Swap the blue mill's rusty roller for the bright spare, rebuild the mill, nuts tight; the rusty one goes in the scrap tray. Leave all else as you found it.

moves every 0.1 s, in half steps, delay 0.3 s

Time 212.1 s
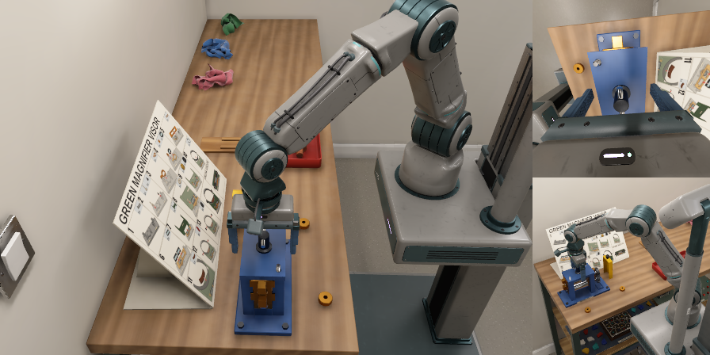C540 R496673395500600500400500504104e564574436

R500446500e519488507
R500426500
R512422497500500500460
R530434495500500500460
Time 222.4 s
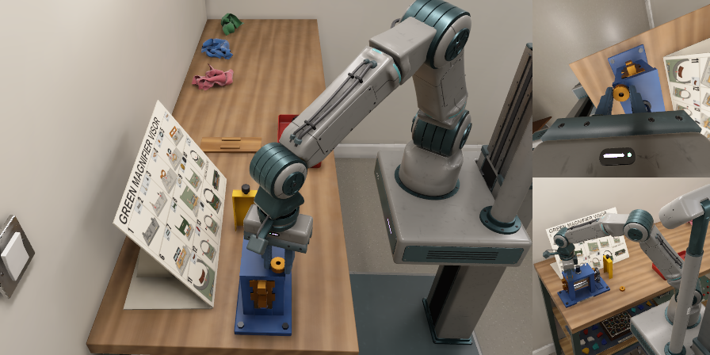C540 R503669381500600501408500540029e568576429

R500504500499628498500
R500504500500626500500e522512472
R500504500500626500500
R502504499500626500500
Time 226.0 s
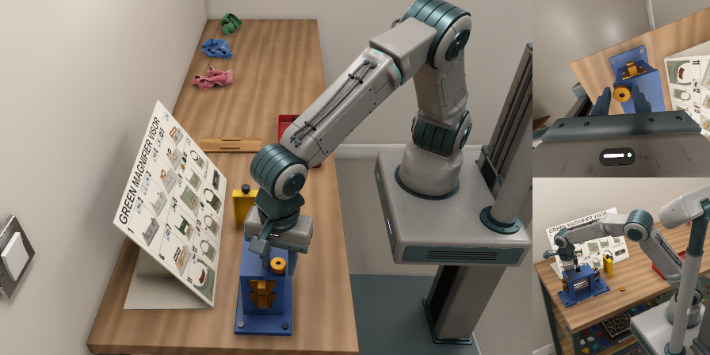C540 R503669381500600500404500529038e567575430

R500500500498372501500
R500500500500372500500
R501500502501372502500
R499500503500374500500
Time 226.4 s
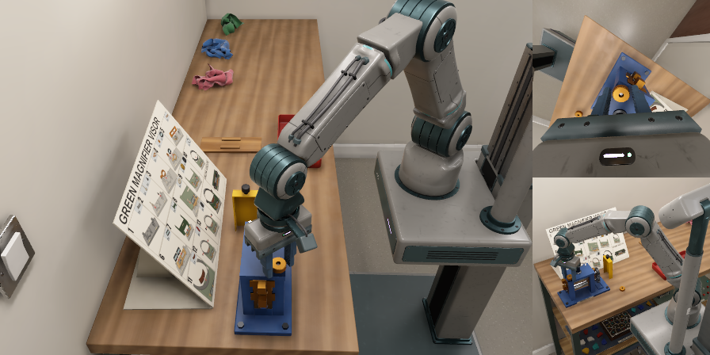C540 R503669381500600500423500436038e563575435

R501500502500376500500
R498500501500394500500
R500500500500420500463
R500498500500454500500
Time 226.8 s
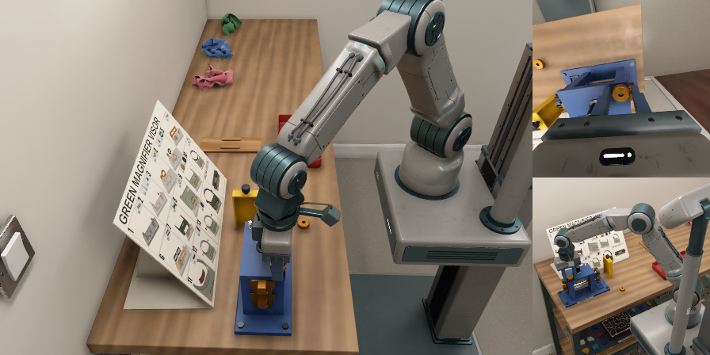C540 R503669381500600500500500400038e559575439

hold
hold
hold
hold
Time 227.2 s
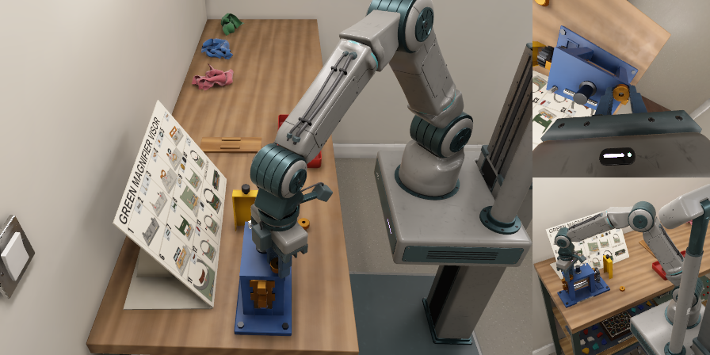C540 R503669381500600500555500417029e556575442

R500500500500528500500e510498489
R500500500500558500500
R500500500500590500500
R500500500500612500500
R500500500500624500500
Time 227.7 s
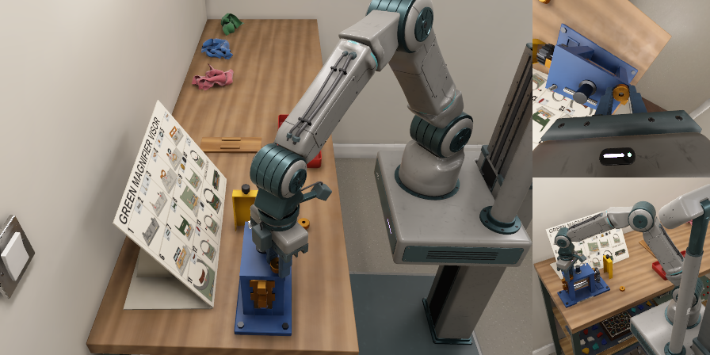C540 R503669381500600500552500414028e557575442

R500500500500628500500
R502500499500628500500e523500476
R502500499500628500500
R502500499500628500500
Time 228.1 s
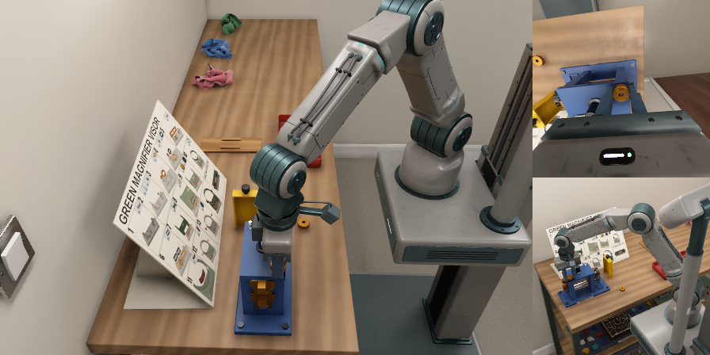C540 R503669381500600500483500401028e560575438

R502500499500628500500
R500500500500626500500
R500500500500626500500e522502474
R502500499500628500500
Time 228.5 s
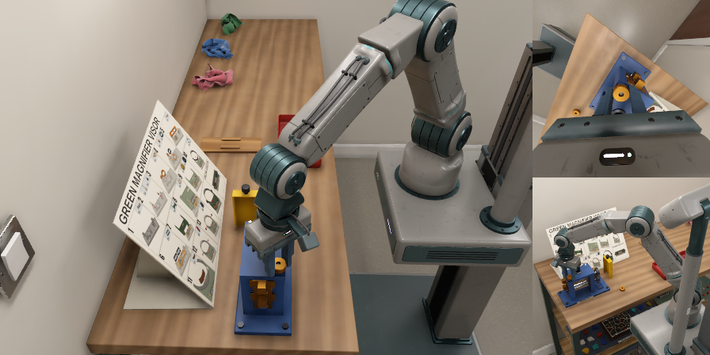C540 R503669381500600500413500450028e564575434

R502500499500628500500
R502500499498628501500
R502500499500628500500
R502500499499628498500e522510472
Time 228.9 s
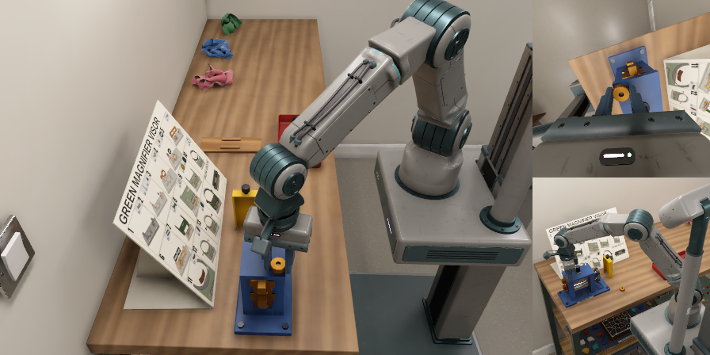C540 R503669381500600501406500535028e568575429

R502500499499626498500
R502500499500626500500
R502500499500628500500
R502500499500628500500
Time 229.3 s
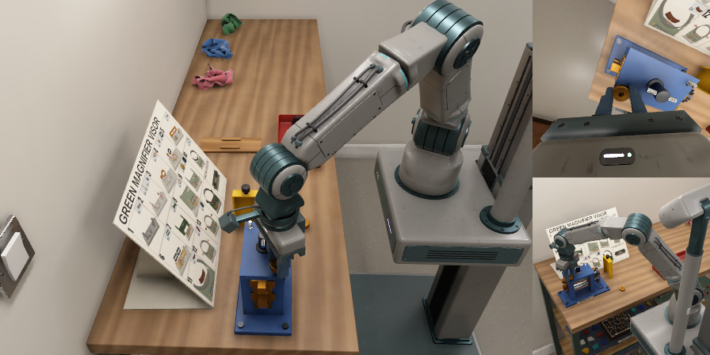C540 R503669381500600500457500590028e572577425

R502500499500628500500e523516469
R502500499500628500500
R502500499500628500500
R502500499499626498500
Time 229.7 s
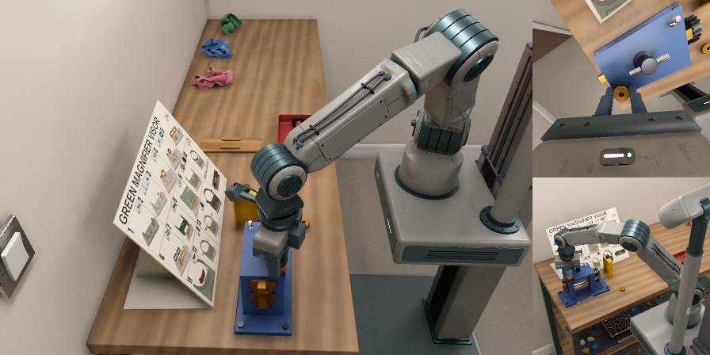C540 R503669381500600500552500586028e576579420

R502500499500622500500e521522465
R502500499500606500500
R501500497500582500510
R501500497500546500509
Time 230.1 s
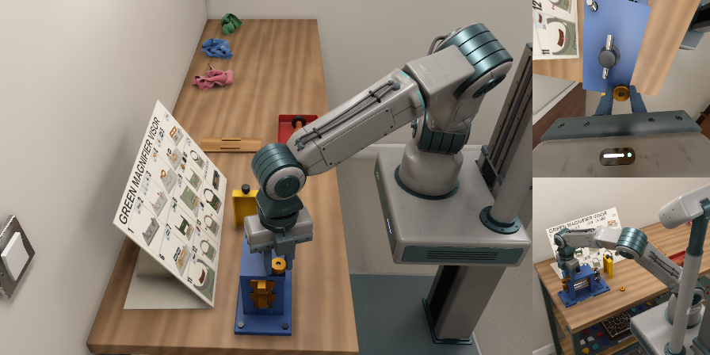C540 R503669381500600500599500515028e580582413

R500500500500514500500
R499500503500476500500
R499500503500444500500
R499500503500410500500
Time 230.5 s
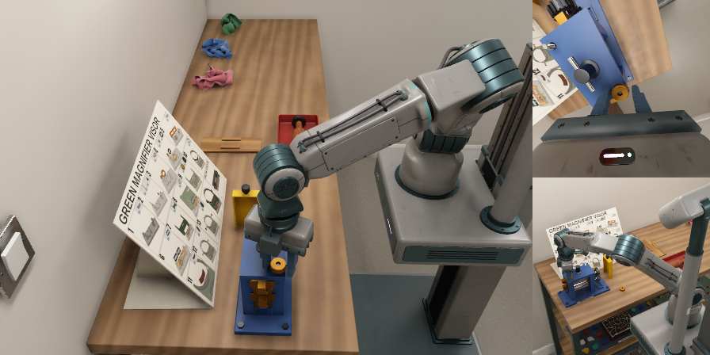C540 R503669381500600500591500458037e583586409

R499500503500388500500e482482528
R500500500500376500500
R500500500500372500500
R500498500498372501500
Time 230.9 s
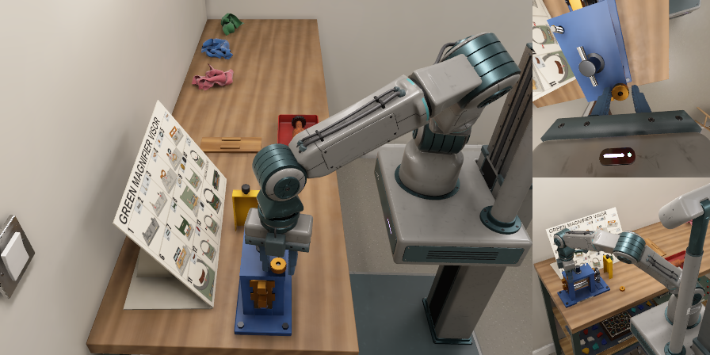C540 R503669381500600500600500490037e581583411

R499498503498372501500e481484529
R501498502500372500500
R500500500500372500500
R500500500500372500500
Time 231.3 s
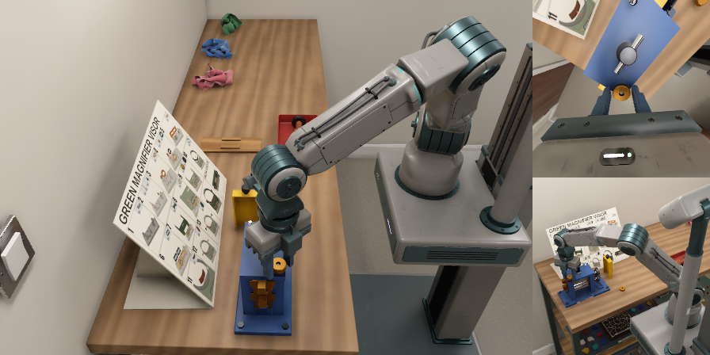C540 R503669381500600500572500570037e577580418

R499500503500374500500
R500500500501374502500
R500500500501372502500e484494520
R500500500500372500500
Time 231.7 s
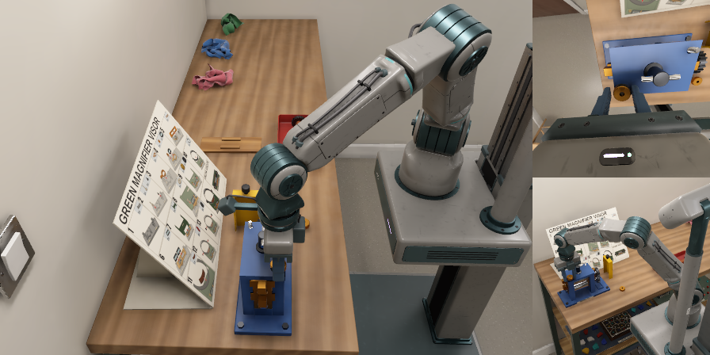C540 R503669381500600500503500600037e573577424

R500498500500372500500
R498498501500372500500
R501500502500372500500
R501500502500374500500
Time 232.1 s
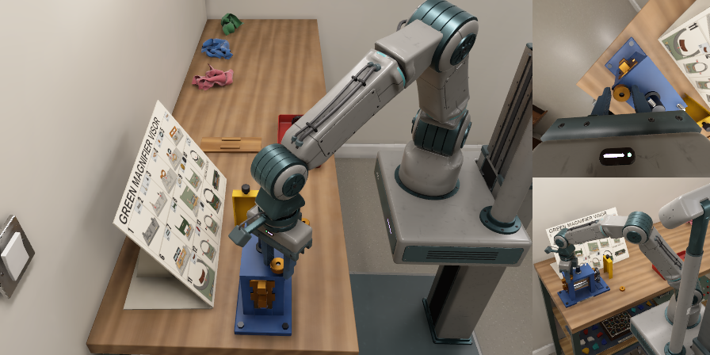C540 R503669381500600500418500557037e569576428

R500500500500374500500e485498517
R498500501500372500500
R500500500500372500500
R498500501500372500500
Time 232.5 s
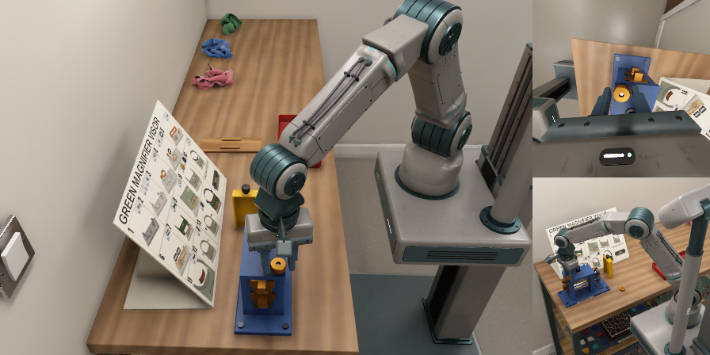C540 R503669381500600500401500484037e565575433

R501500502500372500500
R500500500500372500500
R500500500498376501500e486500516
R498500501498396501500
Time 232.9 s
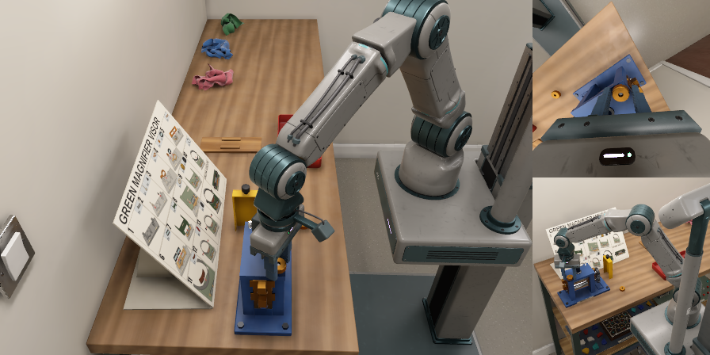C540 R503669381501600500459500409037e561575437

R501500502500420500463
R500500500500454500500
R500500500500482500500
hold
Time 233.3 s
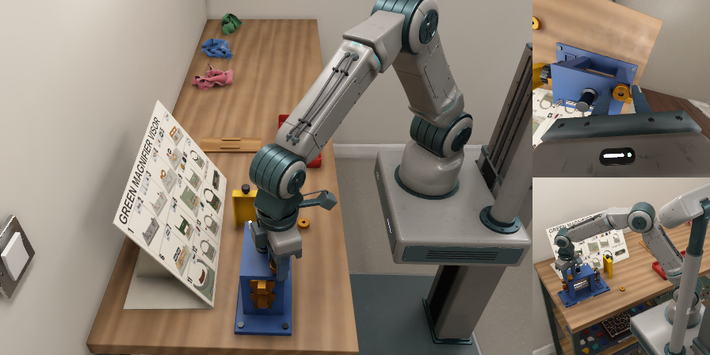C540 R503669381500600500532500405037e558575441

hold
hold
R500500500500526500500
R500500500500558500500
